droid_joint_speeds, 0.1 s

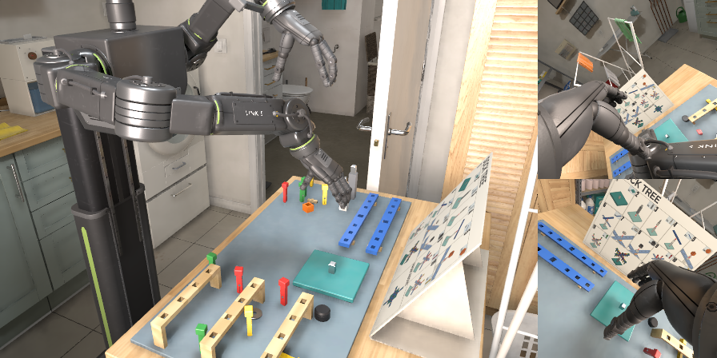R joints 90 21 -102 87 66 -57 75, 579 4 1039, -16 18 -97, 99 8 -15, 81, tips 13 -10 103, 18 89 104, 3 90 105, -11 90 102, -24 88 86. L joints 133 -4 -115 69 106 -69 69, 562 -95 1312, 0 0 -100, -100 0 0, 81, tips 13 10 103, 18 -89 104, 3 -90 105, -11 -90 102, -24 -88 86. Torso joints 835. Base. Camera 860 -811 1476, -41 80 -43, 89 45 -2

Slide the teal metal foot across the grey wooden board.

[0.46, -0.11, -0.54, -0.06, 0.01, 0.08, 0.16, 0.00, 0.000, 0.000, 0.000, 0.000, 0.000, 0.000, 0.000, 0.000, 0.000, 0.000, 0.000, 0.000, 0.000, 0.000, 0.000, 0.01, 0.00, 0.01, -0.04, 0.02, -0.02, -0.03, 0.00, 0.000, 0.000, 0.000, 0.000, 0.000, 0.000, 0.000, 0.000, 0.000, 0.000, 0.000, 0.000, 0.000, 0.000, 0.000, -0.013, 0.000, 0.000, 0.00]
